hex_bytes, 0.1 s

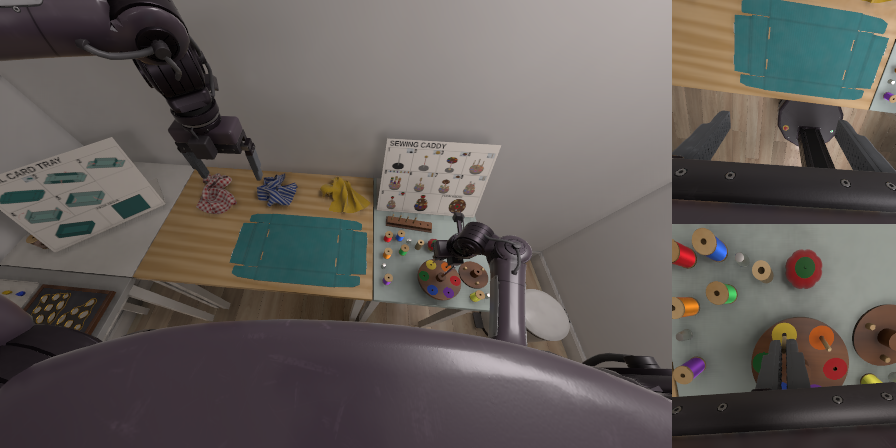R 350 706 301, 0 98 18, 100 0 -1, 5. L -229 358 350, 0 100 0, 100 0 -5, 110. Base. Camera 821, 0 85 52, 100 0 0

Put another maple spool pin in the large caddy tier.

7E5801856800800800FFF800800800800800800000800800800
